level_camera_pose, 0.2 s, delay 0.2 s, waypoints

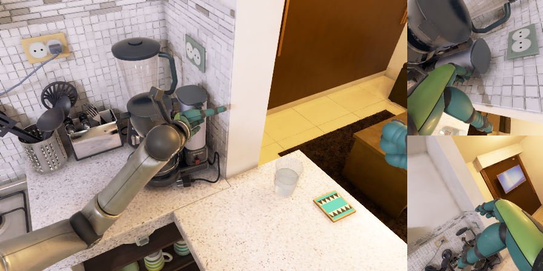R 100 155 111, -73 18 66, 55 -40 73, 96, tips 15 -12 123, 21 106 124, 4 106 125, -13 107 122, -28 104 102. L 15 470 667, 81 5 58, 51 -54 -67, 96, tips 15 12 123, 21 -106 124, 4 -106 125, -13 -107 122, -28 -104 102. Camera 767, 0 64 77, 100 0 0
R525539278427518566555460573096t500500500i500500500m500500500r500500500l500500500 L504618417581505558551446433096t500500500i500500500m500500500r500500500l500500500

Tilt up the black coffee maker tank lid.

L503607419581505558551447433096
